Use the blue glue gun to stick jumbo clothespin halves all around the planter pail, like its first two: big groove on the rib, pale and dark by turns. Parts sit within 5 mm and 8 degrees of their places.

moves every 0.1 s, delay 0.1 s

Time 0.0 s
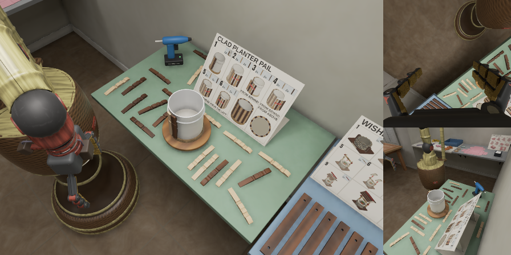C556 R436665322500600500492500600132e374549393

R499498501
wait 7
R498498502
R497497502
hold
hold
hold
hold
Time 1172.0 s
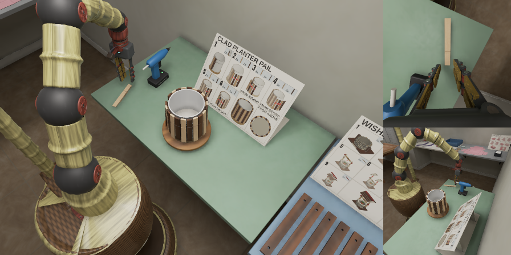C556 R425735479497600492407500536036e421601403

hold
R500499497
hold
R500498498500500500496
R500501499
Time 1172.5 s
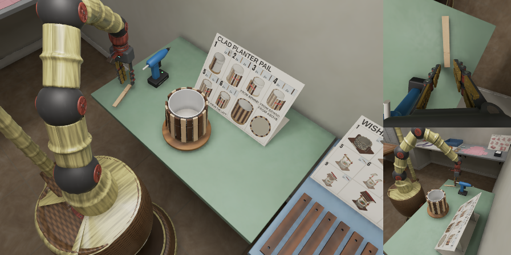C556 R425738478497600493408500538036e421601403

R500505498
R500509497
R500511497
R500509498
R500506498
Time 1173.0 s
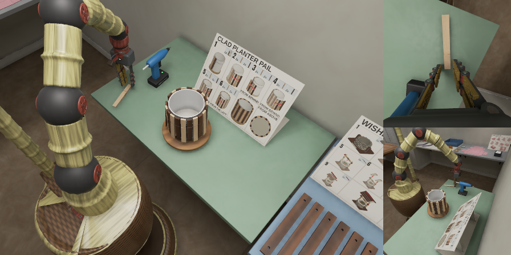C556 R425742478497600493408500539032e422603404

R500503498
hold
hold
R500498499501500500484
hold
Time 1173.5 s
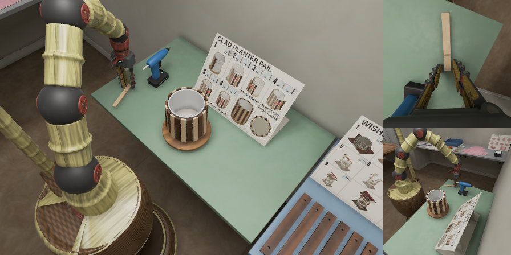C556 R425745478497600493408500538032e422604405

hold
hold
hold
hold
hold
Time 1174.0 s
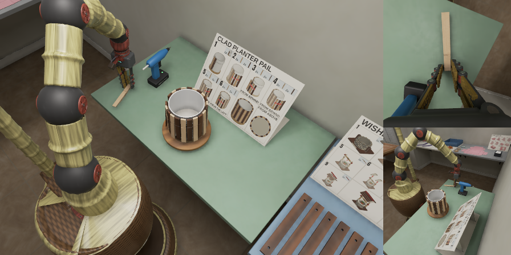C556 R425745478497600493408500539020e422604405

hold
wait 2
R500492499
R501485497501501499500
R505475492506505497500
R509469486511511495500
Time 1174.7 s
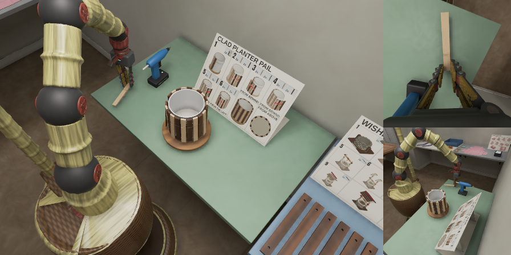C556 R425741477498600495408500540019e421602403

R515465478516517491500
R518467473519520487500
R518471473519520485500e490476450
R516474476517519486500e490485458
R515476478515518486500
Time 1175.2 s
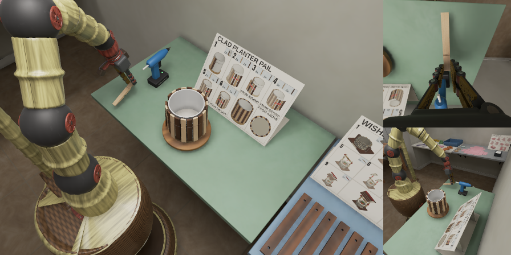C556 R434725465520595522425500566019e418587377

R517476477513519484500
R518474476513519482500
R519474474513521480500
R521477470513523477500
R523481468511525474500
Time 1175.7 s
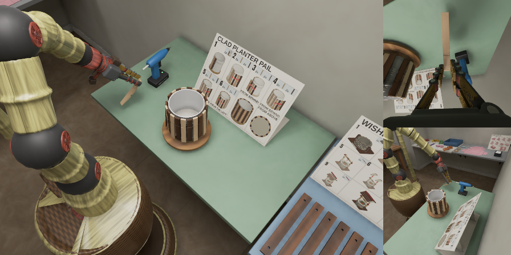C556 R441715454551580531449499586019e414585359

R523486468509525472500
R522489468507525471500
R522491466505525470500
R522491465502526470500
R521492465500526470500
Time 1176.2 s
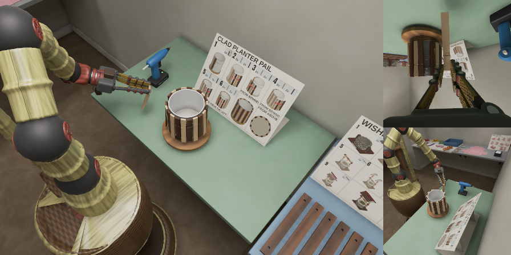C556 R454708436593537505495499600019e406594373

R521493468498523473500
R522494472496518478500
R521495479497512486500
R516497486498506493500
R510497493
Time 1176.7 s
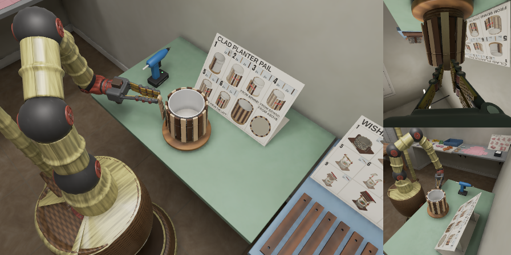C556 R464706423597503474526499597018e406609396

hold
hold
hold
hold
R503498498
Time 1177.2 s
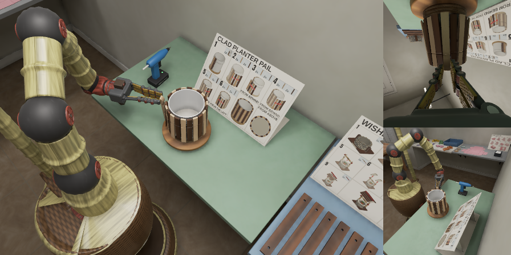C556 R467705422596500473527499596018e407610397

R506498497500500501500
R508498496
R507498496
R504498497
hold
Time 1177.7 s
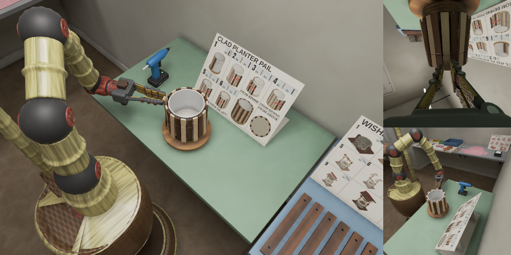C556 R470705421596501473527500596019e409609396

hold
R502499498501500501500
R504499498
R504498498
R502498498
hold
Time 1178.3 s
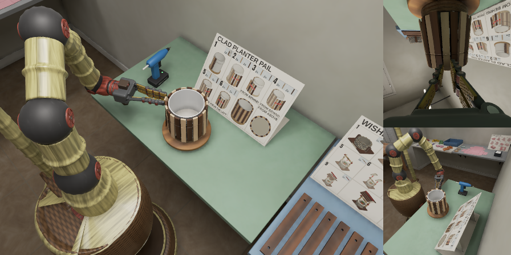C556 R471705421596502473527499596018e410609395

R501499498
hold
hold
hold
R502498498
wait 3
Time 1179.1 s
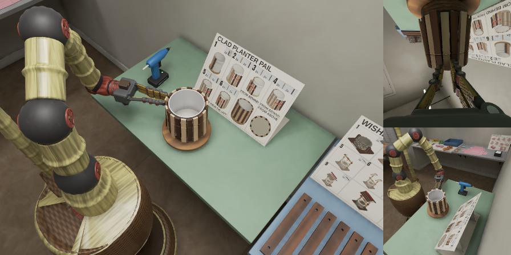C556 R472705421596502473527499596018e410609395

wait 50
R500499499500500500508
hold
hold
hold
hold
hold
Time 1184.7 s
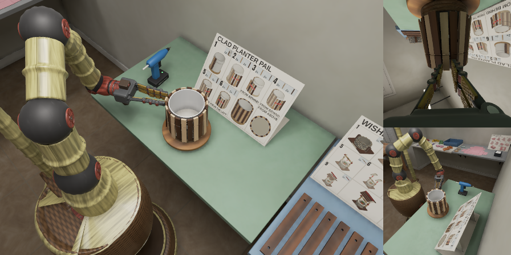C556 R472705421596502473527499596027e410609395

hold
R498498499
R494498500
R486498502
R479498504
R477498505
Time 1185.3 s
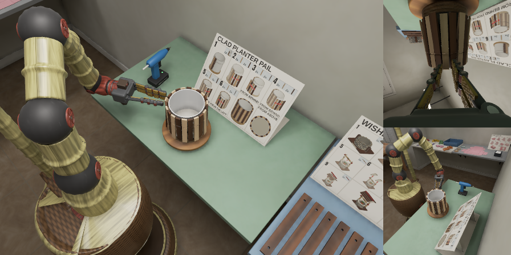C556 R469705421596502473527499596027e408609395

R480498504
R489498502
hold
hold
hold
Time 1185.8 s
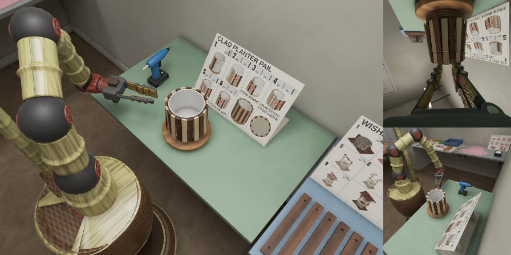C556 R461705424596502473527499596027e404610396

hold
R499498507501496505540
R500498517503491512540
R501497531504484522540
R501497542503477531540
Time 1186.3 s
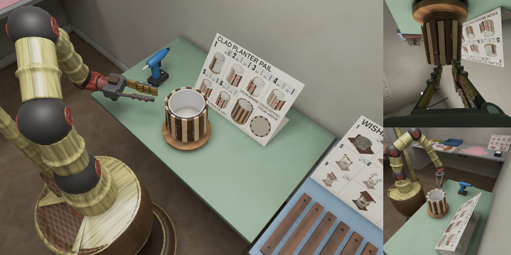C556 R461705426597507476524500597027e404606392

R499496550500473537540
R498496552497472538540
R497496549495473535537
R497496544493476531500
R497496539492478527500
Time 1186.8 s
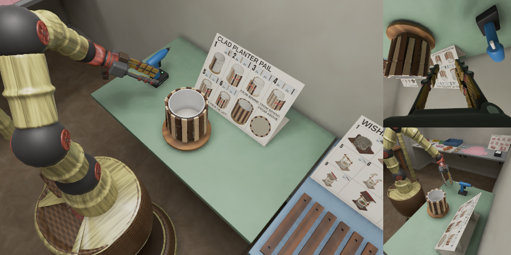C556 R461704450579560514482502598045e414588364

R498495536491481524500
R499495532490483521500
R499496530490483520500
R499496532487482520500
R499496534484481521500
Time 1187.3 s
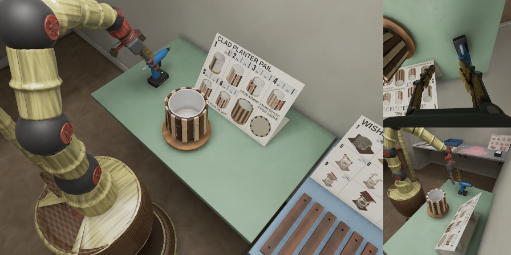C556 R460703469538590522448502585070e421584368

R498496535483481521500
R498497528486484517500
R498498519490488511500
R498498507495494506500
hold
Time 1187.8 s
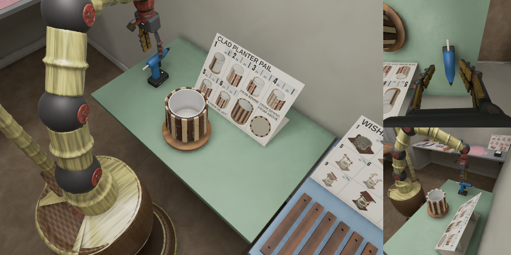C556 R459701487502600501422501563070e432593391

hold
hold
hold
hold
R500499500
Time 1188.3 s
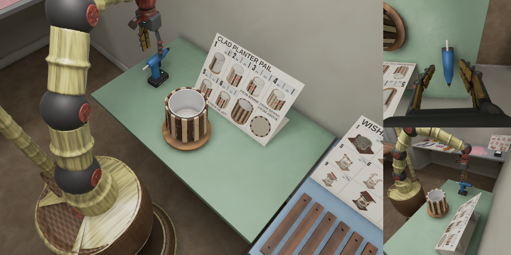C556 R459701487500600500421500562070e432594392

R500499499
R500499499
hold
hold
R501499499
R501503499
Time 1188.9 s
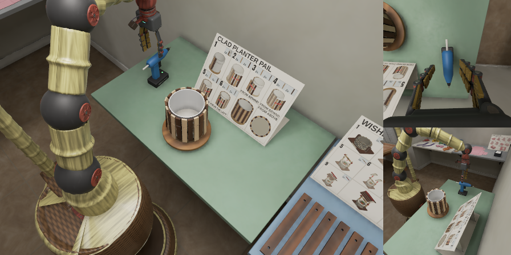C556 R459701488500600500421500562070e432595393

R500509500500499500500
R500516501
R500521501
R500522500
R500520498
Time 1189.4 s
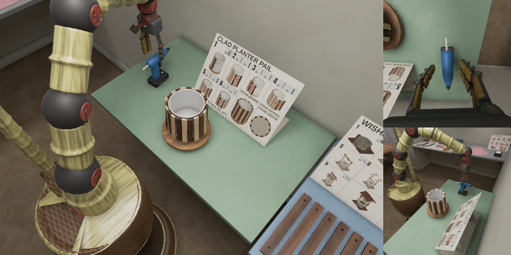C556 R459708489500600500421500561070e433597396

R500515498
R500510498
R500504499
hold
hold
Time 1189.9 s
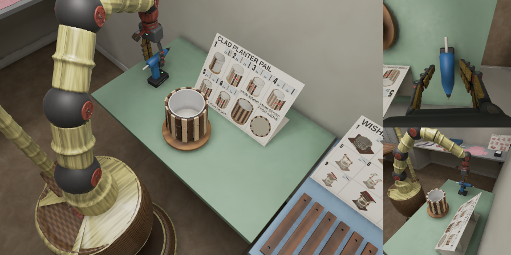C556 R459716489500600500421500561070e434599398

R500498498500499500460
hold
hold
hold
hold
hold
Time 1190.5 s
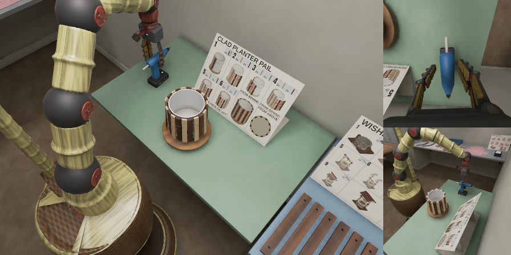C556 R459716489500600500420500561060e434599398

hold
hold
hold
hold
hold
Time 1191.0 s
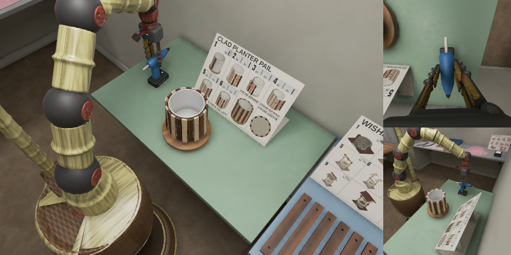C556 R459716489500600500420500561037e434599398

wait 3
R500497498
hold
hold
R499492498
R500487499500501500500
R502481504501504500500
R506479511501508499500
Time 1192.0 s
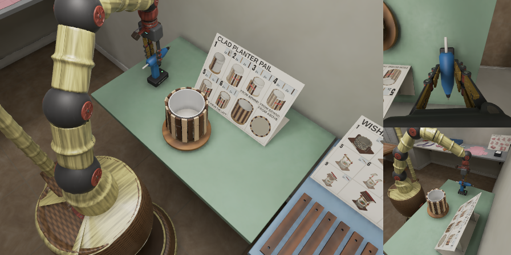C556 R459714488500600499421500561037e434598397

R511482523500516499500
R516490534500523500500
R520496541501528500500
R521498542501530500500
R520497541501530499500
